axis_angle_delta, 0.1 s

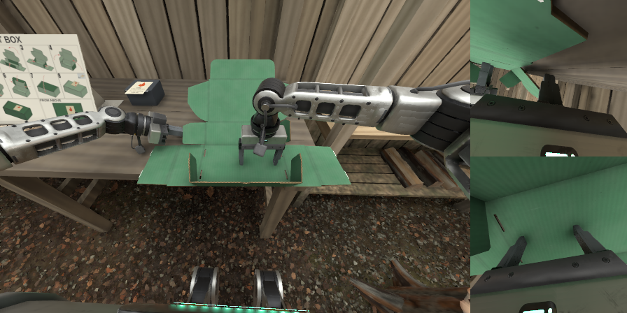R 433 -55 835, 1 0 -100, -4 100 0, 94. L 547 198 843, 38 -78 -50, 90 44 0, 0. Base. Head 3 48. Camera 117 3 1206, 66 3 -75, 4 -100 0

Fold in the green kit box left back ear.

right position: -0.1 0.1 -0.9; rotation: -0.12 0.99 0.09 0.2; gripper: 9.5
left position: -2.5 -1.1 1.7; rotation: -0.68 0.74 0.03 0.2
base: 0.0 0.0 0.0
